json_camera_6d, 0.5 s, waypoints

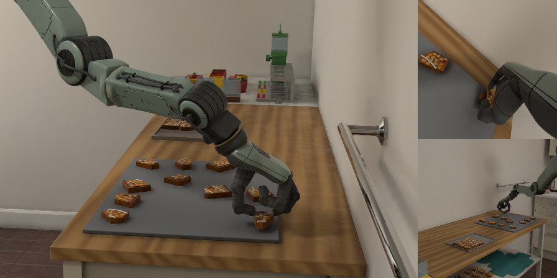R 109 153 1281, -1 96 27, 100 0 4, 18, tips 23 29 129, 23 82 131, 8 52 83, -13 49 73. Base. Camera 513, 1 -96 -26
{"arm": {"position": [0.109, 0.153, 1.281], "rotation": [-0.033, -0.267, 0.963, 0.999, 0.004, 0.035], "gripper": 0.018, "thumb": [0.023, 0.029, 0.129], "index": [0.023, 0.082, 0.131], "middle": [0.008, 0.052, 0.083], "ring": [-0.013, 0.049, 0.073]}, "base": [0.000, 0.000, 0.000]}

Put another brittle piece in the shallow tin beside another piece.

{"arm": {"position": [0.090, 0.110, 1.363], "rotation": [-0.034, -0.267, 0.963, 0.999, 0.005, 0.036], "gripper": 0.016, "thumb": [0.023, 0.030, 0.129], "index": [0.024, 0.078, 0.130], "middle": [0.008, 0.054, 0.079], "ring": [-0.013, 0.051, 0.069]}, "base": [0.000, 0.000, 0.001]}
